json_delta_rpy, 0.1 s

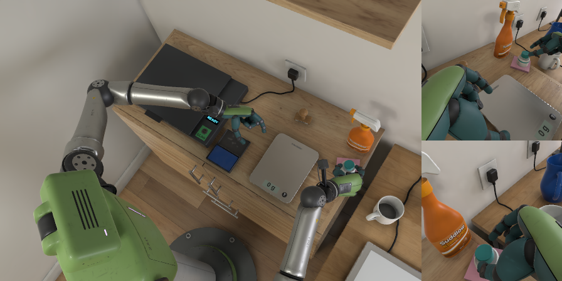R 717 -121 90, 50 51 -71, 72 -70 1, 22, tips 15 21 124, 15 73 125, 7 45 63, -10 43 56, -22 42 51. L 531 139 155, -9 -68 -73, -99 13 0, 42, tips 15 -7 124, 15 -86 125, 6 -44 74, -10 -40 66, -21 -39 59. Camera 332 -338 1350, 6 42 -91, 81 -55 -20

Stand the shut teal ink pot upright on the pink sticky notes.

{"right": {"position": {"x": -12.2, "y": 0.9, "z": 15.8}, "grip": 0.38, "thumb": {"thumb_x": 0.0, "thumb_y": -1.1, "thumb_z": 0.0}, "index": {"index_x": 0.0, "index_y": 1.4, "index_z": 0.0}, "middle": {"middle_x": 0.0, "middle_y": 0.3, "middle_z": 1.2}, "ring": {"ring_x": 0.0, "ring_y": -0.2, "ring_z": 1.4}, "little": {"little_x": 0.0, "little_y": -0.1, "little_z": 1.6}}}
